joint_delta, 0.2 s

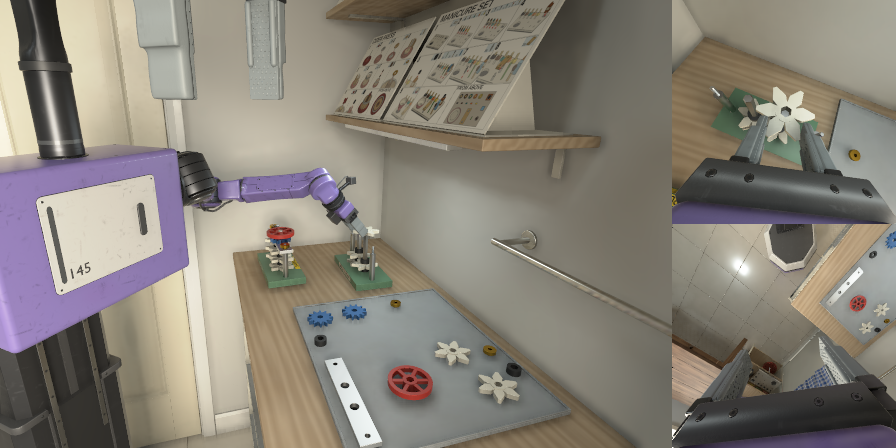R joints 157 -1 16 49 48 -139 67, 508 -166 581, 0 0 -100, 0 100 0, 94. L joints 117 135 69 115 27 75 19, 302 707 175, 39 52 -76, 80 -61 0, 46. Torso joints 834. Base. Camera 702 -416 572, -37 88 -30, 92 39 1

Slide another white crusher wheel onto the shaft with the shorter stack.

L502501492498497493503490 B500500500
